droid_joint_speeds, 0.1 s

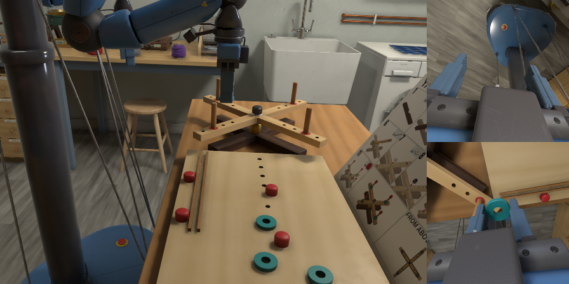R joints 20 -17 129 -1 -111 4, 304 -299 186, 0 -1 -100, -41 -91 1, 37. L joints -7 -46 141 0 -96 7, 165 205 176, 0 0 -100, 0 -100 0, 94. Torso joints 840. Base. Camera -48 -1035 438, 36 83 -42, 92 -39 3

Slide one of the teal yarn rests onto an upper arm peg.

[-0.65, 0.01, 0.09, -0.07, -0.13, 0.19, 1.00, -0.01, 0.00, 0.00, 0.00, 0.00, 0.01, 0.00, 0.000, 0.000, 0.000, 0.00]
